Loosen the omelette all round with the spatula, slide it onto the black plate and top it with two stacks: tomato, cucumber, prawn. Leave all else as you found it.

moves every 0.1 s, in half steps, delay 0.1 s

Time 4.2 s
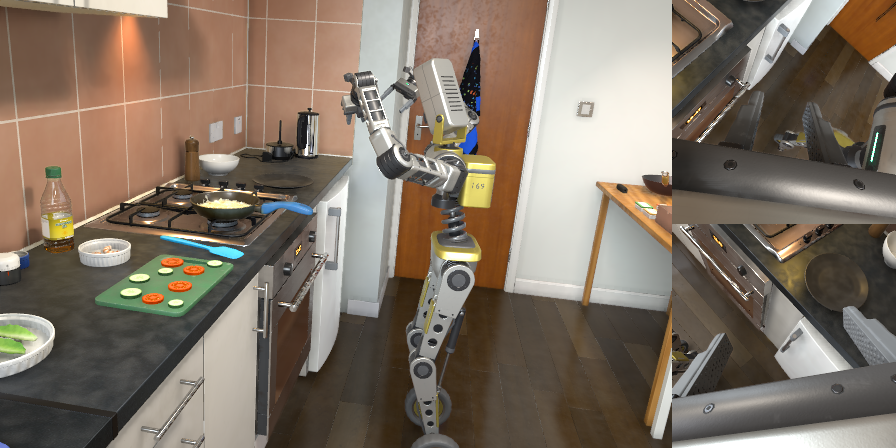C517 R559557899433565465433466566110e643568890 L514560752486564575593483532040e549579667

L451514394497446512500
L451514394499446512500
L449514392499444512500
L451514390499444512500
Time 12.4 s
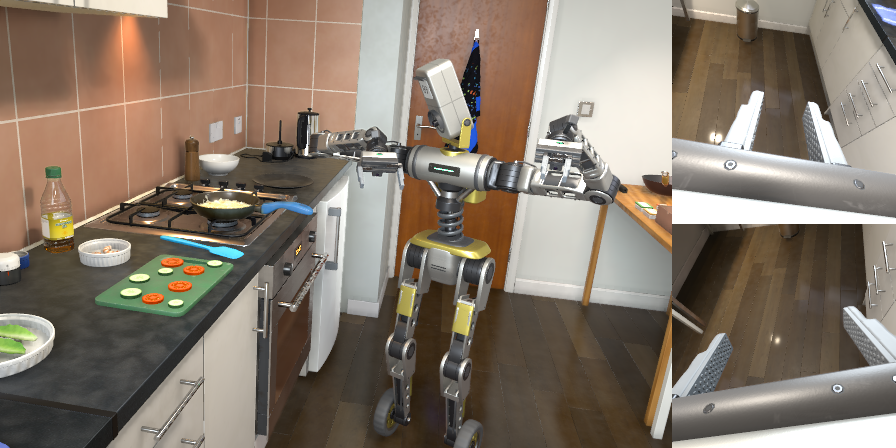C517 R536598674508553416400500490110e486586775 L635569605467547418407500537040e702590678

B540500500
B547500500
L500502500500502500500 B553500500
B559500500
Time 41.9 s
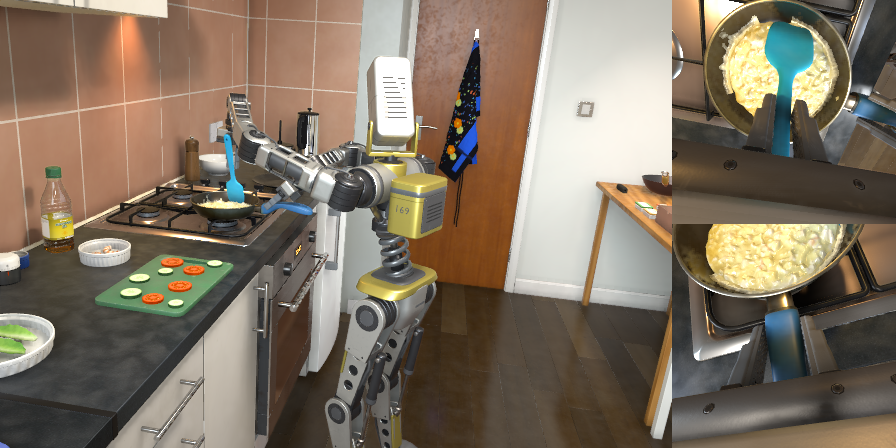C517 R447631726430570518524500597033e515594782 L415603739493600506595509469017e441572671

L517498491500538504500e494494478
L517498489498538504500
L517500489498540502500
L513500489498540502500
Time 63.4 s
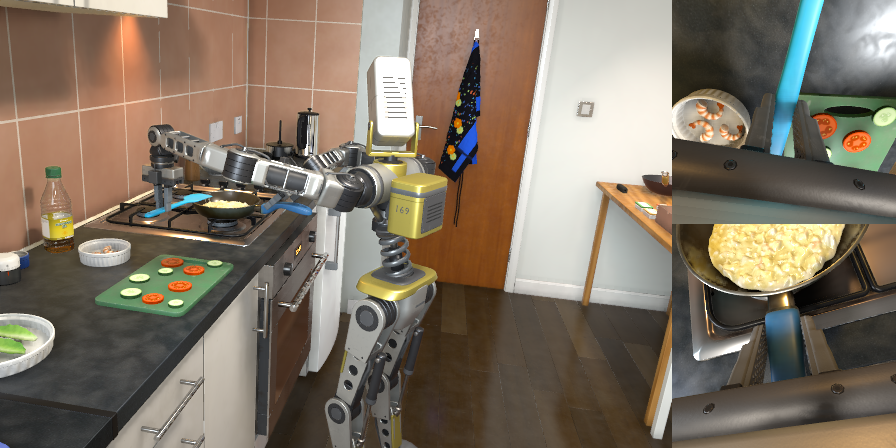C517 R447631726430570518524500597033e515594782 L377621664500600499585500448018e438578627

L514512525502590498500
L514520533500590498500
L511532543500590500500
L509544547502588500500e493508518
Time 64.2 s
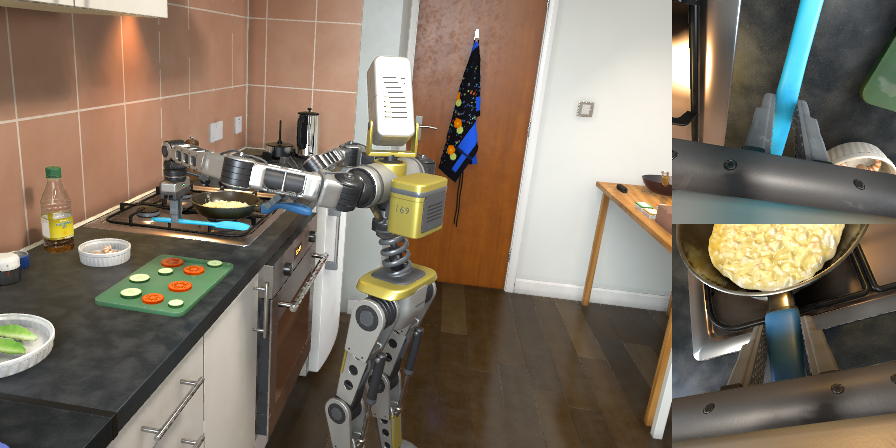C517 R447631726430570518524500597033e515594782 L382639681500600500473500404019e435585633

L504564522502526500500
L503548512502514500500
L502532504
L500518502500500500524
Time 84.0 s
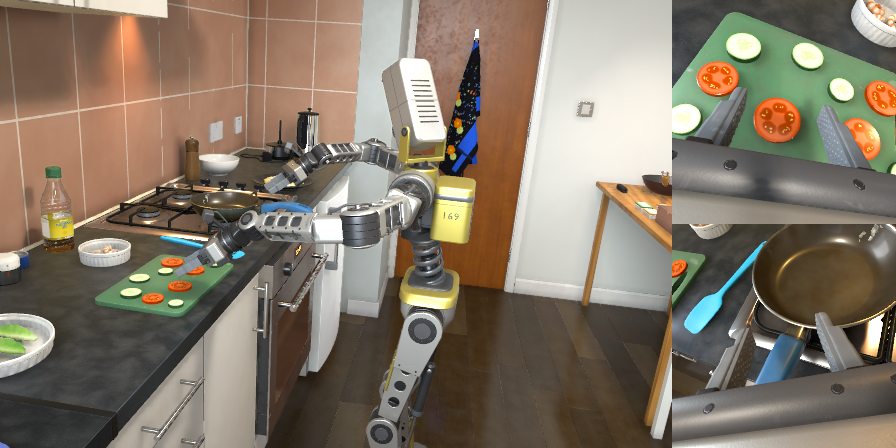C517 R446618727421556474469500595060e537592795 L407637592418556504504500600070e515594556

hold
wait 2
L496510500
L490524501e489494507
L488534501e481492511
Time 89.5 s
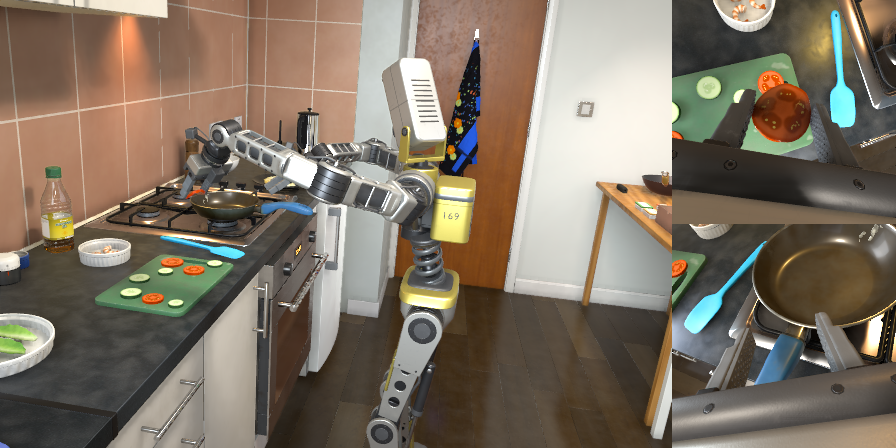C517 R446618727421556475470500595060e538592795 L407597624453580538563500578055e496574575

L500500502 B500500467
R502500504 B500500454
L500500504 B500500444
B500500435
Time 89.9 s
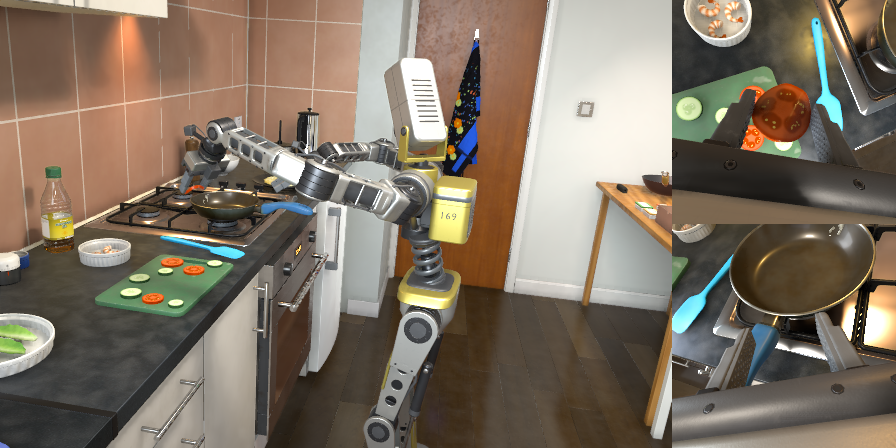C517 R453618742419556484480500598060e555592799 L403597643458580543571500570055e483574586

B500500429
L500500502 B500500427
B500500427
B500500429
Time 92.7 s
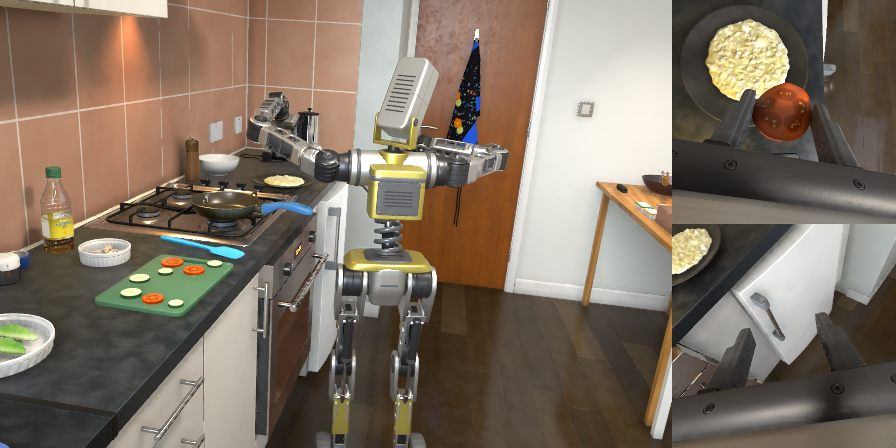C517 R567618870454556569583500555060e658592800 L458597880524580555592500460055e435574784

R498498498 B516500475
B509500486
R496498498 L496498496
R496498498 L496498496
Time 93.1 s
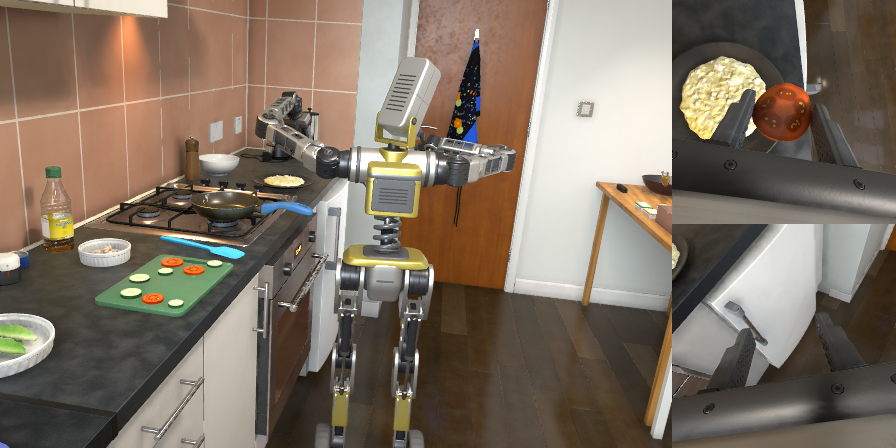C517 R576618875459556572587500550060e661592799 L468597892527580553589500454055e437574794

hold
hold
hold
L500500500
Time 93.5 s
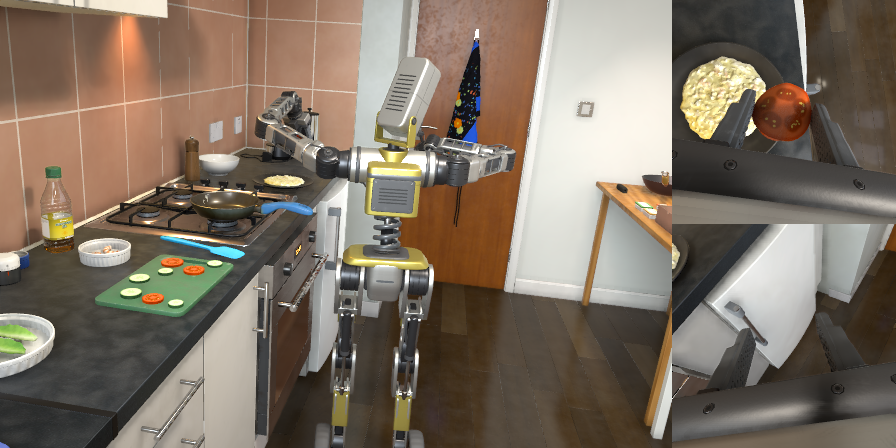C517 R576618875459556572587500550060e661592799 L467597891527580554589500455055e437574794

hold
L496506506502496500500
L487522515506490498500
L474544528510482499500
L461564543514472499500
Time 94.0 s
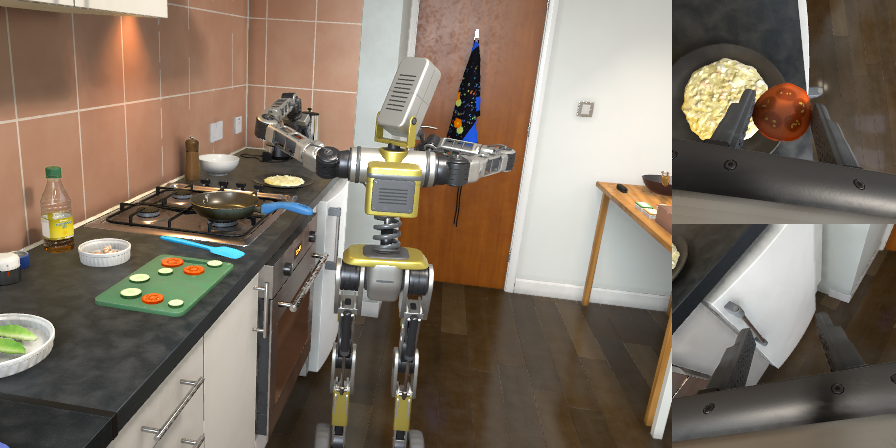C517 R576618875459556572587500550060e661592799 L465600893525578558591501459055e436576793

L452578553516464497500
L446586558520460495500
L442588560522458497500
L442590558522458497500
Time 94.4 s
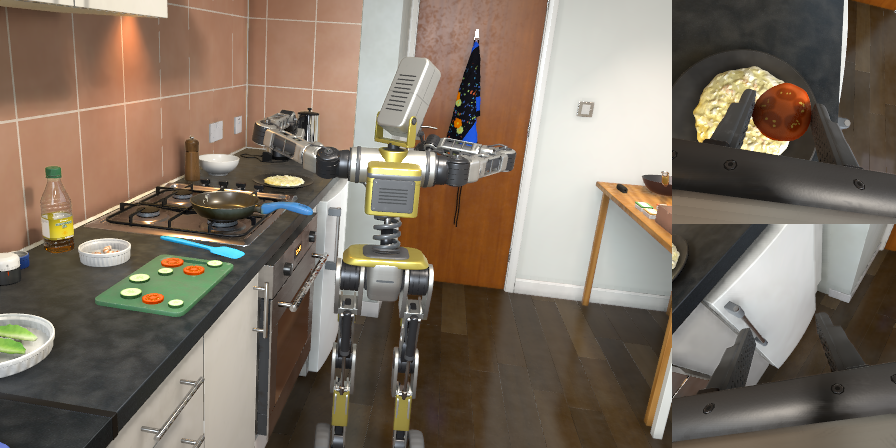C517 R576618875459556572587500550060e661592799 L454617905509569572599502486055e435583795

L448588555520462497500
L455584547516468497500e526524536
L466574534514476499500
L479558521510484499500
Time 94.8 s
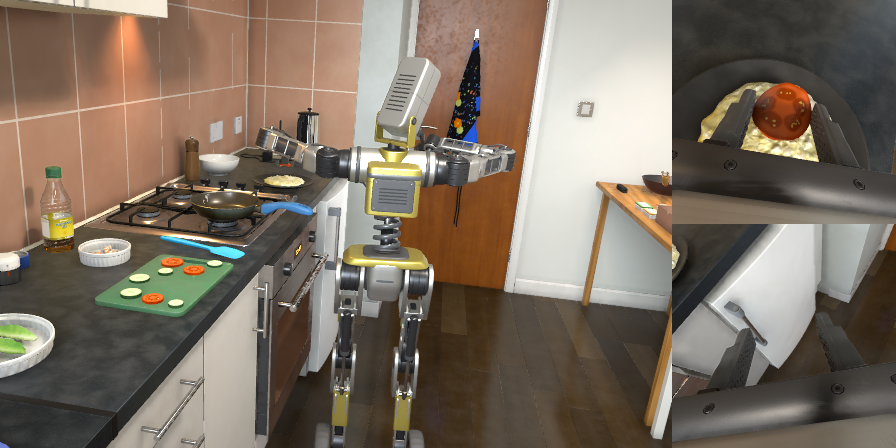C517 R576618875459556572587500550060e661592799 L444636916490559580599501512055e440589802

L489542511504490498500
L496526506
L500514502500500502515
hold
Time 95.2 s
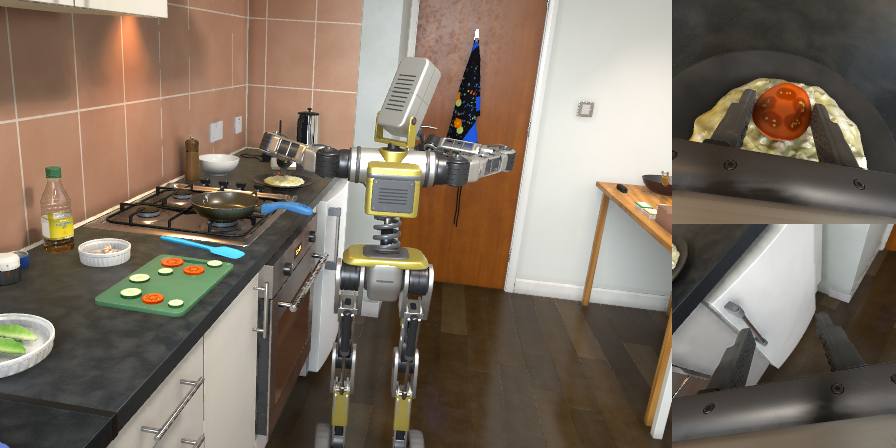C517 R576618875459556572587500550060e661592799 L442644918486557581598500518055e441592805

L500502500500500500500
hold
L500494500
L500484498
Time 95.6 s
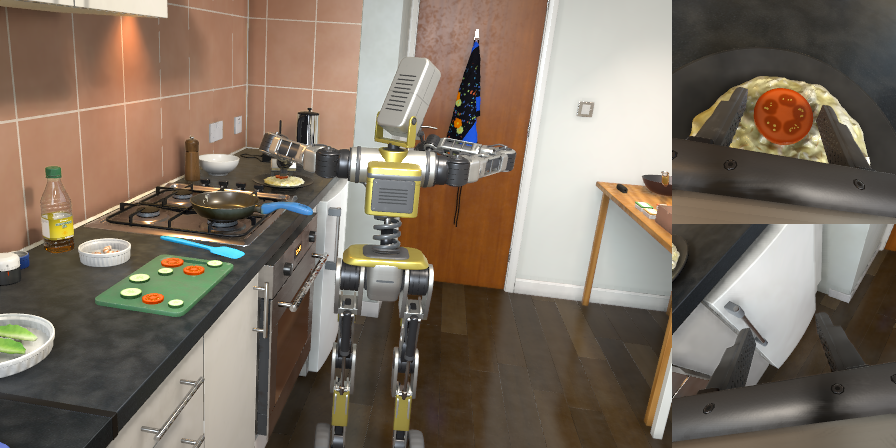C517 R576618875459556572587500550060e661592799 L441645918486557581598500517070e441592805

L504472494
L511460487500504500500
L524452476500508500500
L535448460500510500500
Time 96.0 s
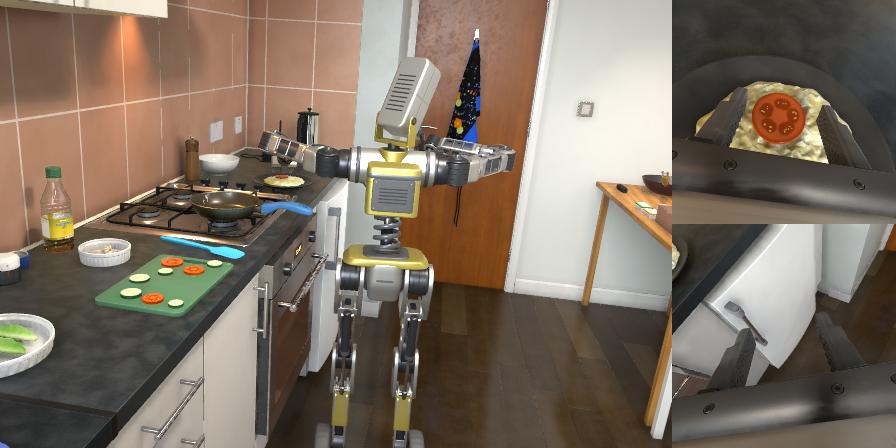C517 R576618875459556572587500550060e661592799 L443638916487556582599500515070e438589801

L548444447500514500500
L558446438500518500500e466480446
L563450434500520500500e469484448
L558456438500518500500e475490454
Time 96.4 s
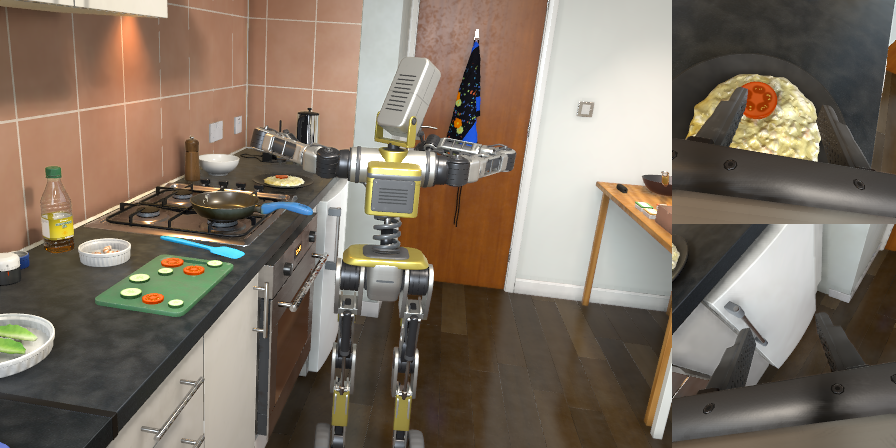C517 R576618875459556572587500550060e661592799 L454626904496556583600500504070e431585790

L550462447500516500500
L539470459500512500500
L524480474500508500500
L511492489
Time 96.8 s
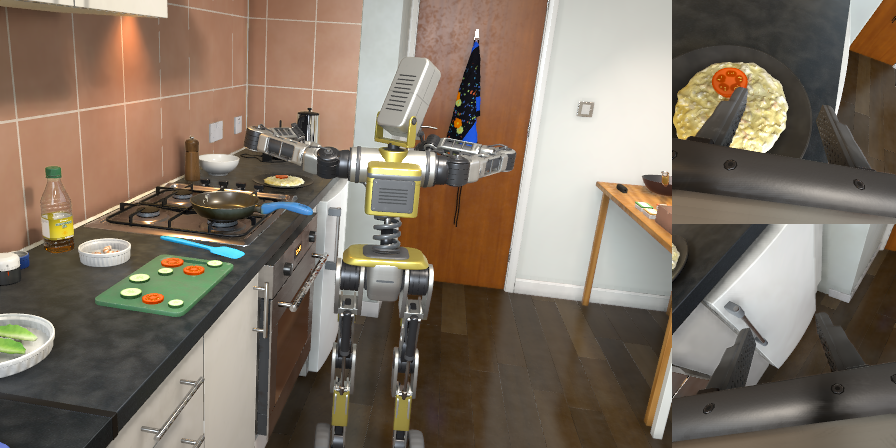C517 R576618875459556572587500550060e661592799 L464618893505556583600501494070e428584783

hold
hold
hold
B496500504
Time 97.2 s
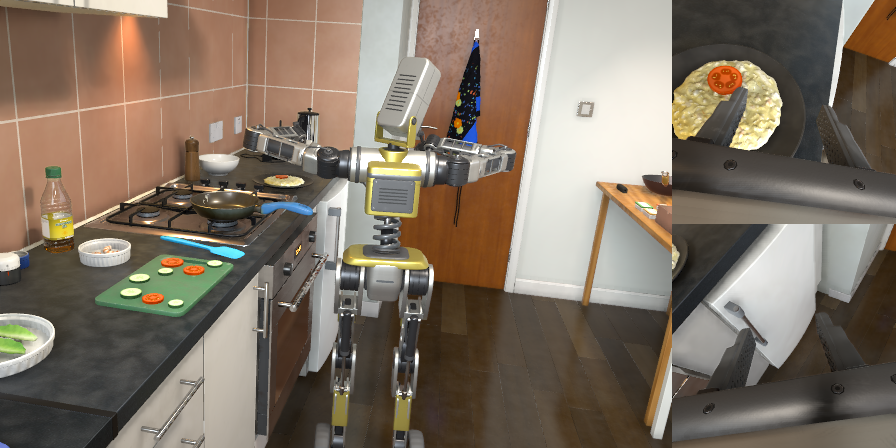C517 R576618875459556572587500550060e661592799 L465618893506556583600500493070e428584783

B488500512
B478500522
L496498494 B469499531
R496498496 B461498540
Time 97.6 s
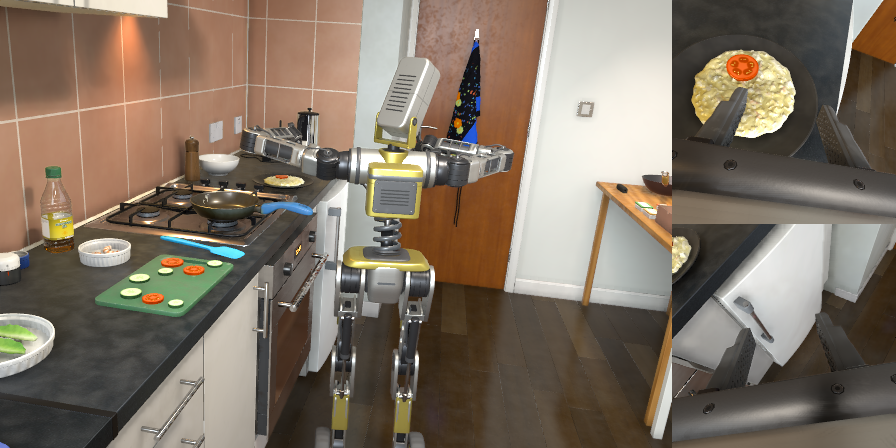C517 R567618868454556569584500555060e657592797 L455618879500556583600500499070e425585767

R498498498 B453498547
L500498498 B447498554
B441497559
B437496564
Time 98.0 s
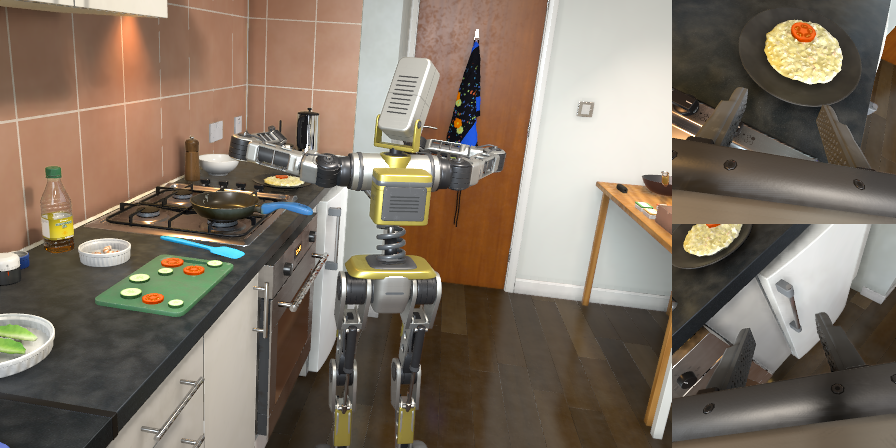C517 R547618846444556561574500568060e647592791 L435618839487556582599500515070e423585724

R500500498 L500498498 B434496567
B432495570
B431495571
B431495570
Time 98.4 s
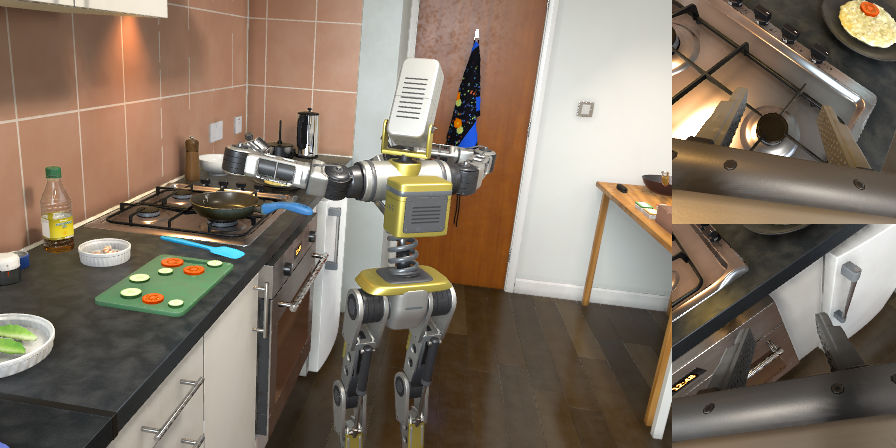C517 R526618813432556548558500581060e636592781 L418618783471556578594500535070e431585668

B433496568
B436496565
B441497561
B446497555
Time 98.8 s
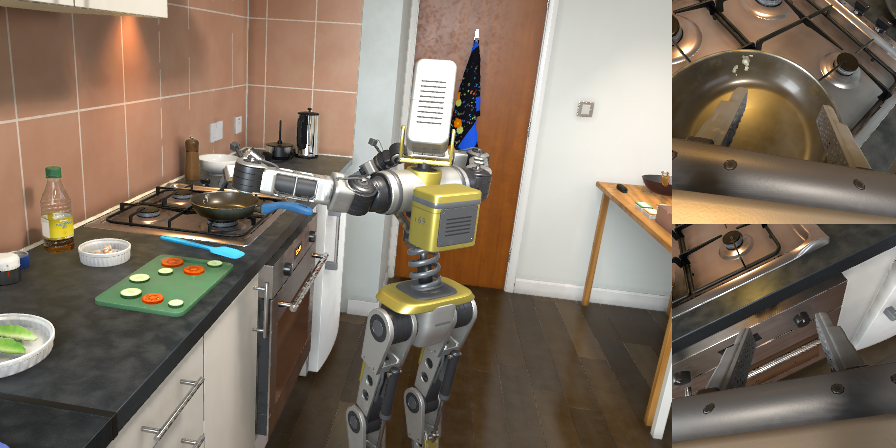C517 R514617779424556534541500591060e627592769 L414618727456556570585500553070e449585618

B452498549
L502502504 B459498541
R500500504 B468499533
B477500524
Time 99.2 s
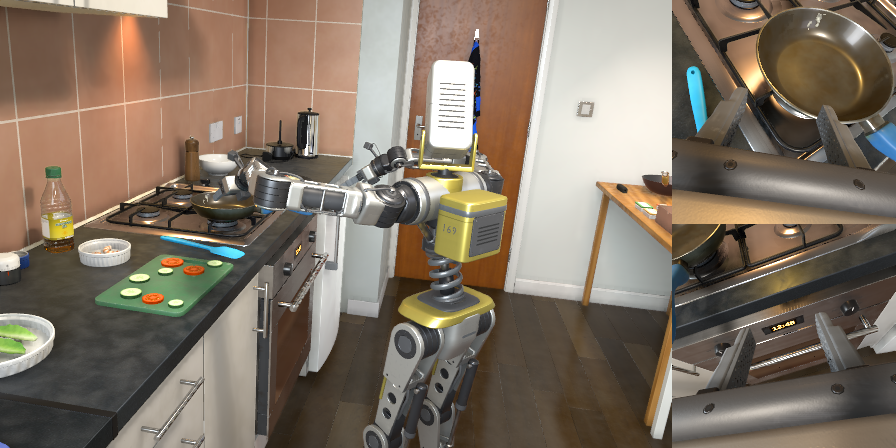C517 R510617755420556524529500596060e623592760 L418618692447556564577500564070e466585587

R500502504 B485500515
R502502504 L498502506 B494500507
hold
hold
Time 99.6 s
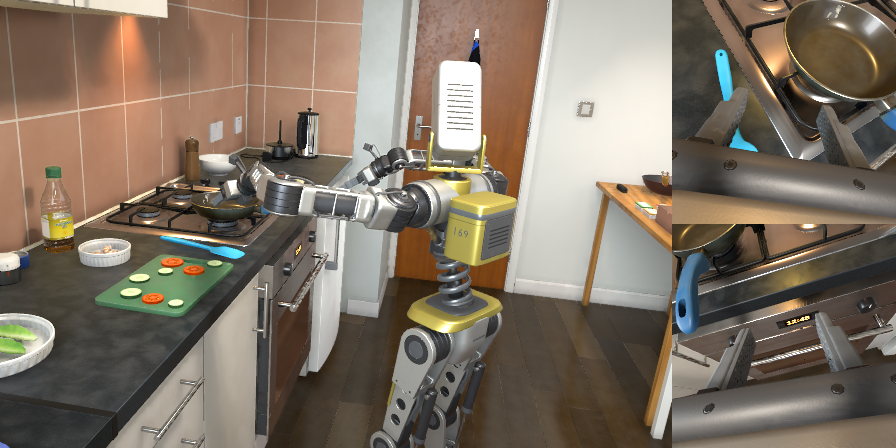C517 R509617751420556521526500597060e623592758 L419618685445556562575500566070e470585582

L498502500500500498500
hold
L502498498
hold
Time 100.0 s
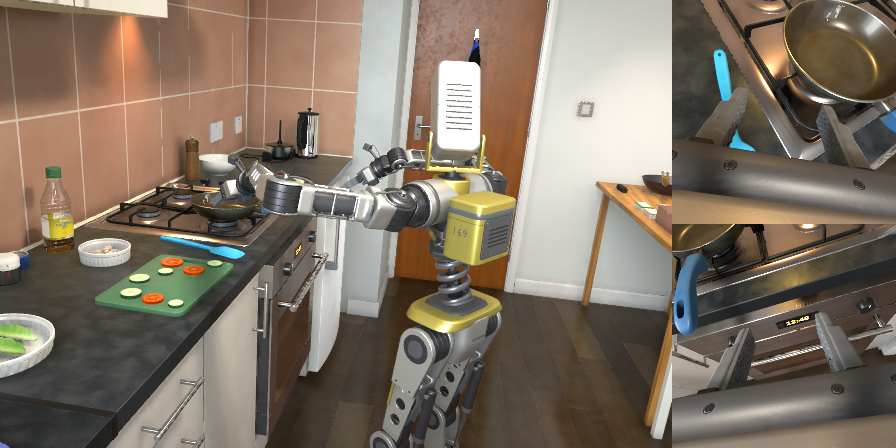C517 R509618751420556521526500597060e623592758 L418618685446556562575500566070e470585582

hold
hold
L489508481500496500500
L477516460500492500500
L464524435500488500500
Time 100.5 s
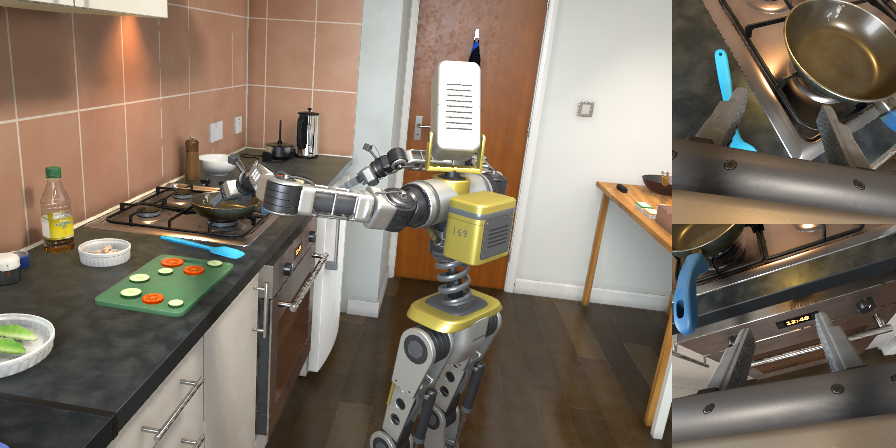C517 R509618751420556521526500597060e623592758 L417619682444556561574500567070e471586579

L455530419500484500500
L448536404500482500500
L443538398500480502500
L441538396500480502500
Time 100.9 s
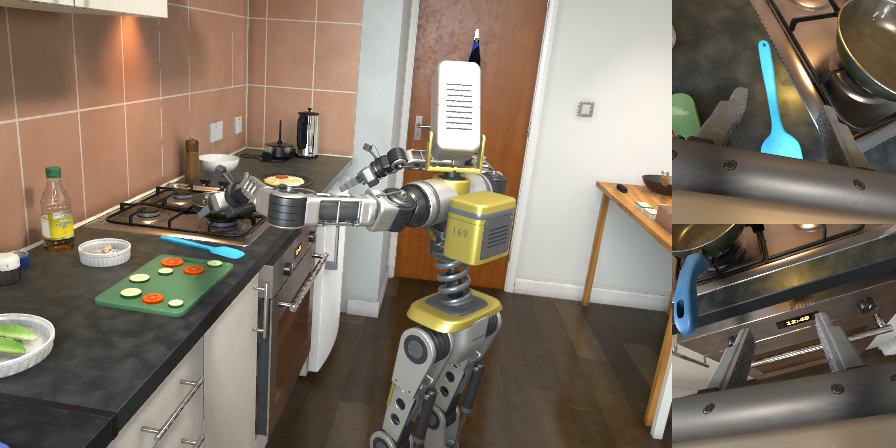C517 R509618751420556521526500597060e623592758 L407626664437556554565500576070e476592569

L443538398500480500500
L446536402500480500500
L452532411500482500500
L461526429500486500500
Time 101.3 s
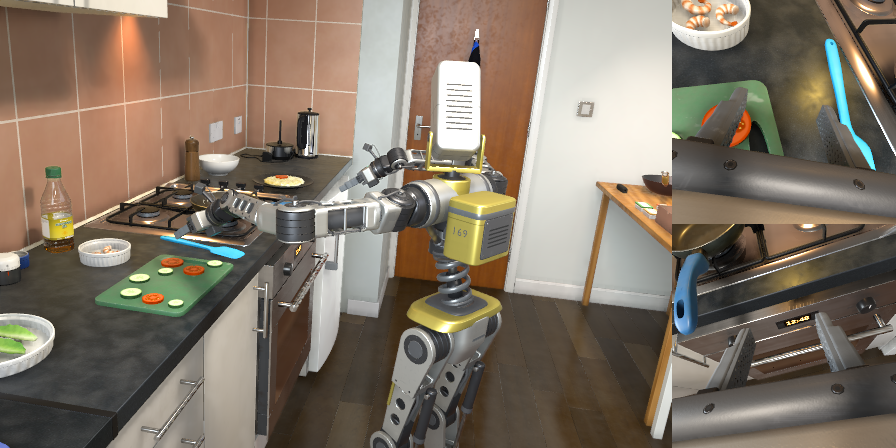C517 R509618751420556521526500597060e623592758 L395634642430556544553500585070e480596562

L473518450500490500500
L488510475
L497504492500498500500
hold
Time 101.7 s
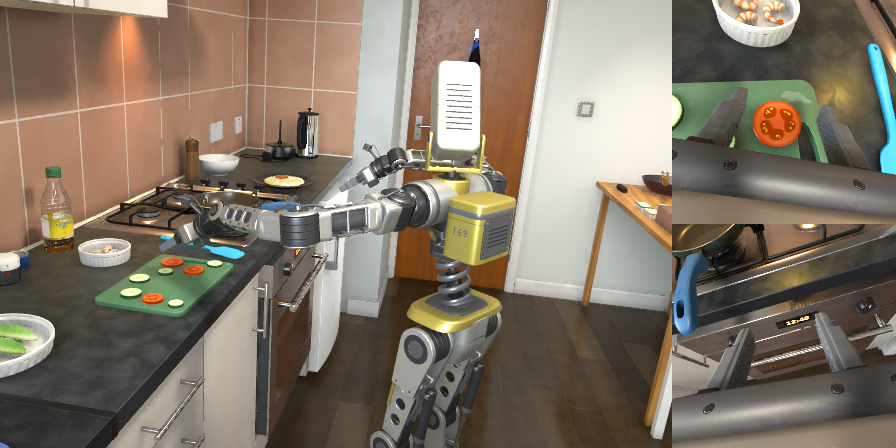C517 R509618751420556521526500597060e623592758 L390637633427556540548500587070e482597560

hold
hold
hold
L500498502
hold
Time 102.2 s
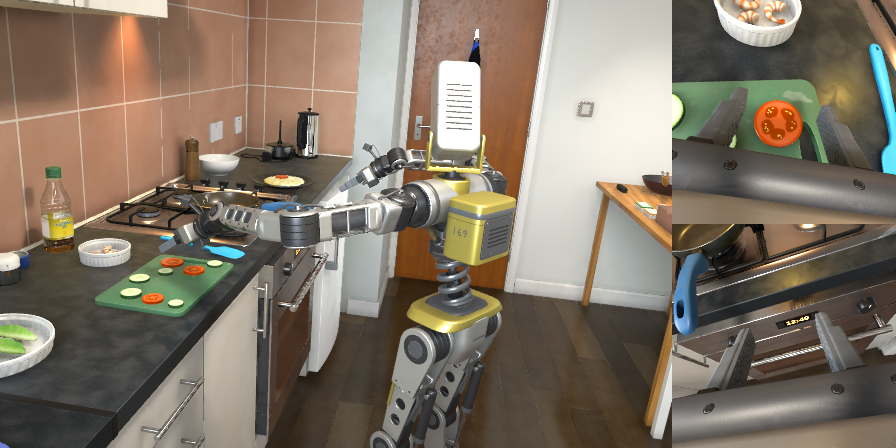C517 R509618751420556521526500597060e623592758 L390637632427556540548500588070e482597560

L500498502
hold
hold
hold
L498512502500500500503
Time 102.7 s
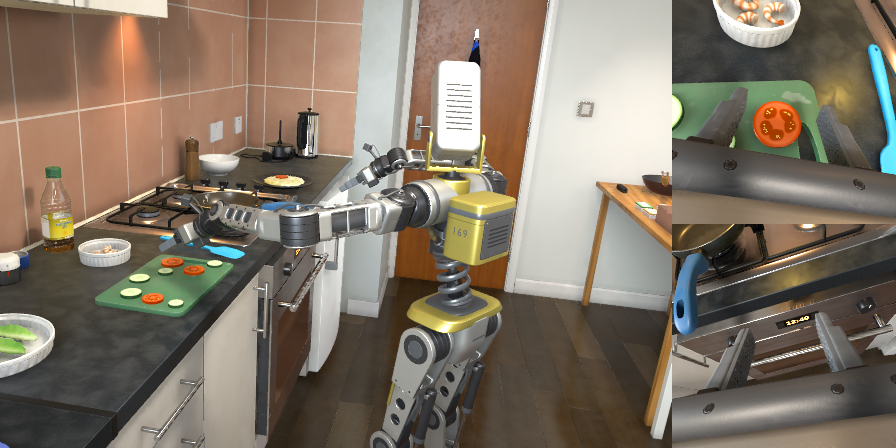C517 R509618751420556521526500597060e623592758 L390637633427555540548500588070e481597560

L496524504
L494534506
L494536506
L496534504
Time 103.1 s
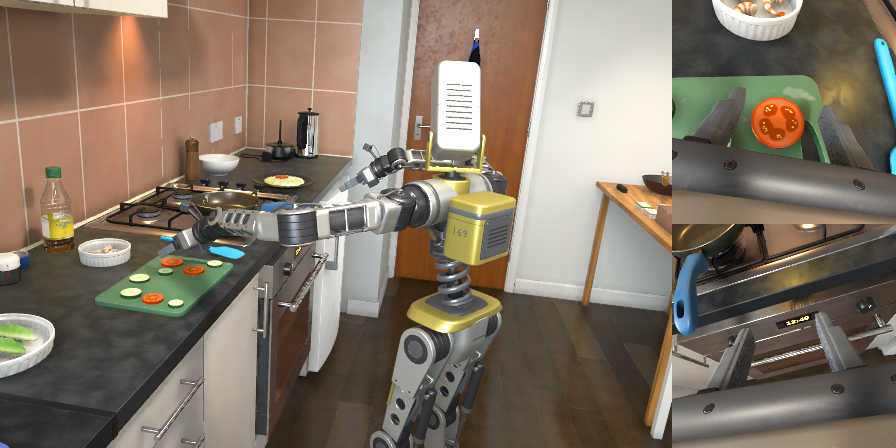C517 R509618751420556521526500597060e623592758 L389643634427555540548500588073e480597563

L498528502
L500520500
L500512500
L500506500
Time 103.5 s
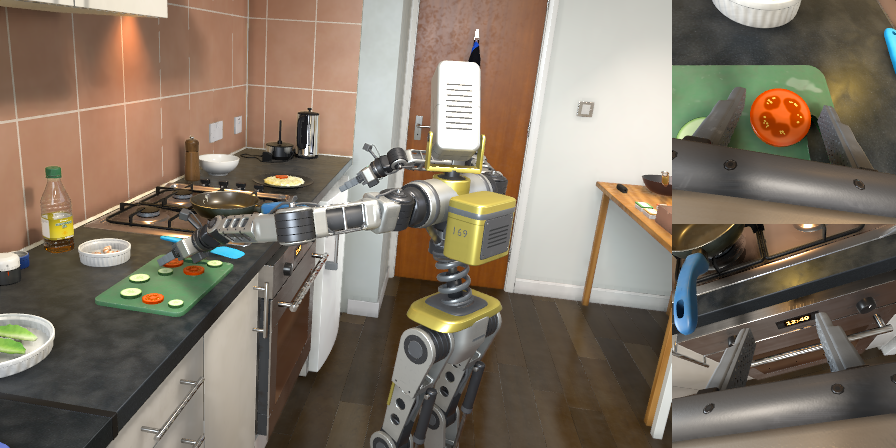C517 R509618751420556521526500597060e623592758 L389648634427555540548500588073e479597564

hold
hold
L500500500500500500484
hold
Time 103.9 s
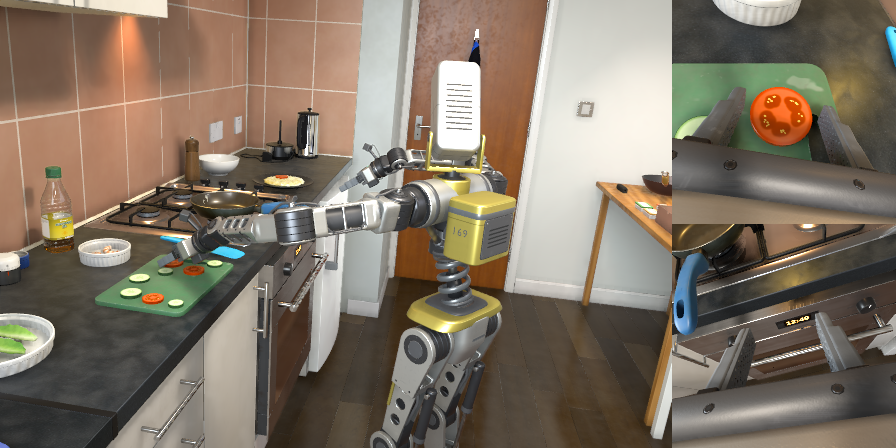C517 R509618751420556521526500597060e623592758 L389648634427555540548500588073e479597564

hold
L500500500500500500497
hold
hold
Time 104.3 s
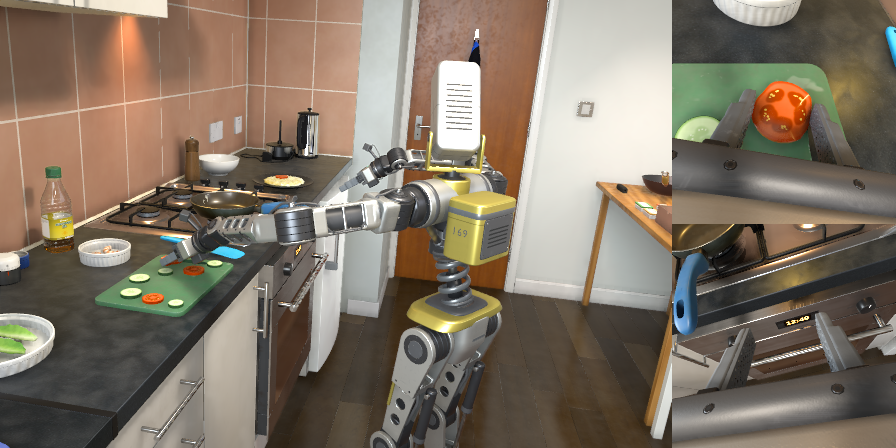C517 R509618751420556521526500597060e623592758 L389648634427555540548500588055e479597564

L500498500
L500490500
L500480500
L500472500
L500466500
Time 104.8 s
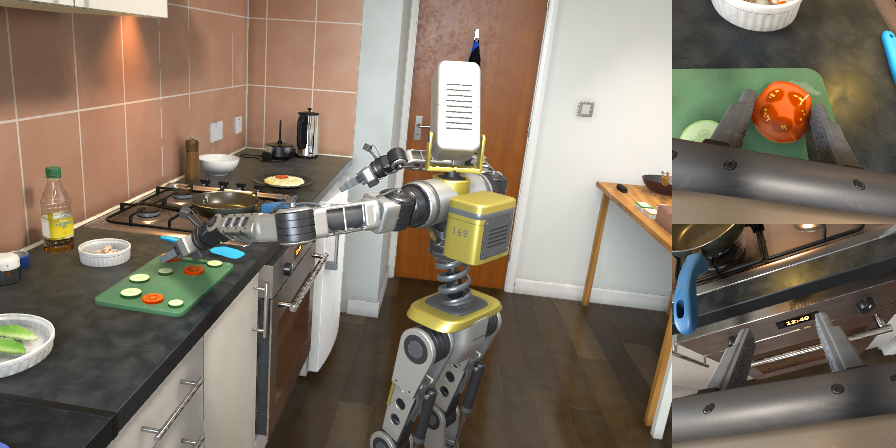C517 R509618751420556521526500597060e623592758 L389645634427555540548500588055e479597563

L500470500
L500476500
hold
L500496500
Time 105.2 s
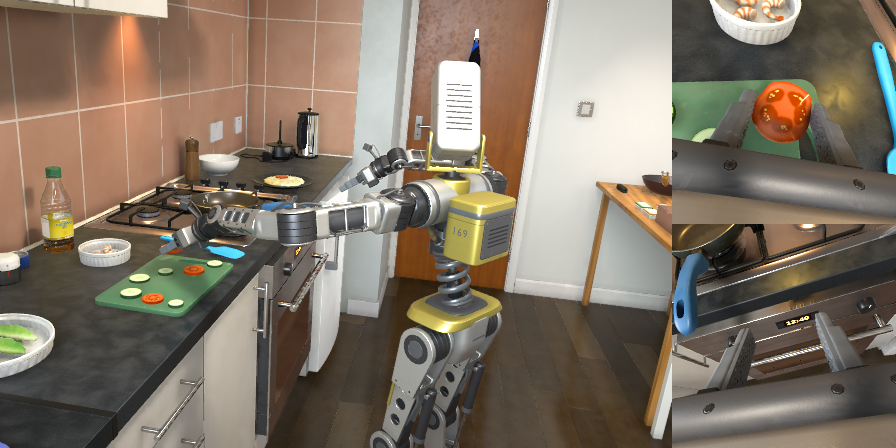C517 R509618751420556521526500597060e623592758 L389640634427555540548500588055e480597562

hold
hold
L509486515498504498500
L520472533494510496500
L533458552492514493500
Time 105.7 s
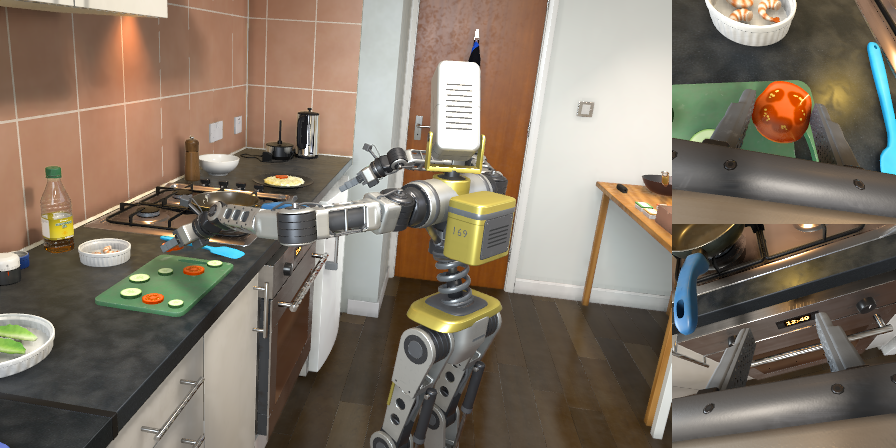C517 R509618751420556521526500597060e623592758 L391637637429557542551501586055e479596563

L540446565493518491500
L545436575491520489500
L549432581489522487500e477466543
L552430584489524487500e475458548
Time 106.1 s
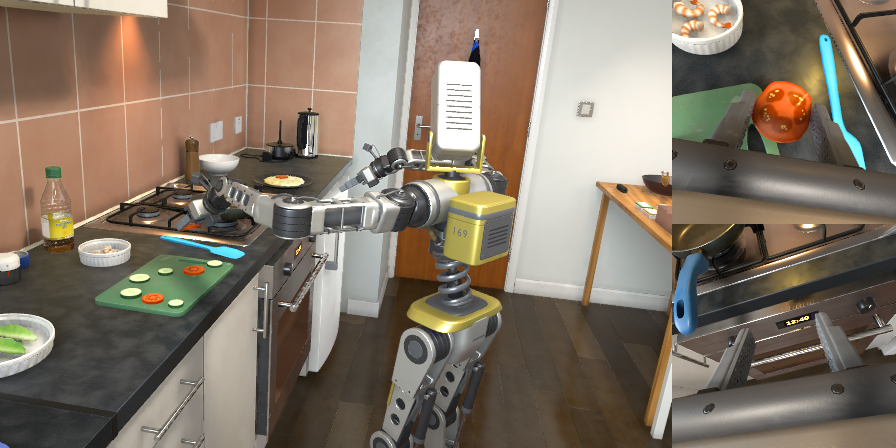C517 R509618751420556521526500597060e623592758 L400624653441566547563502577055e475592569

L551428582489524489500e476456553
L551432582489524489500e478452561
L551430582489522487500e482454565
L549434575489520489500e485456567
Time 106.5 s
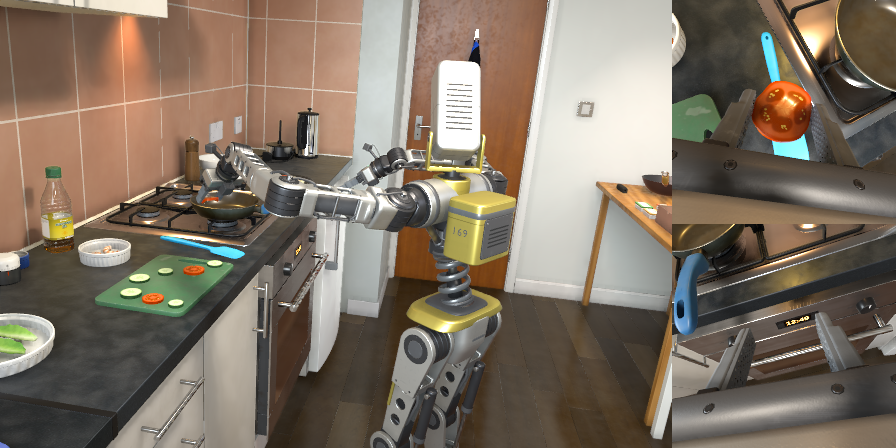C517 R509618751420556521526500597060e623592758 L411608671456574550576502565055e471582582

L545442569491520489500e490458565
L534452554493516491500
L524466538496512496500
L513482519498506498500
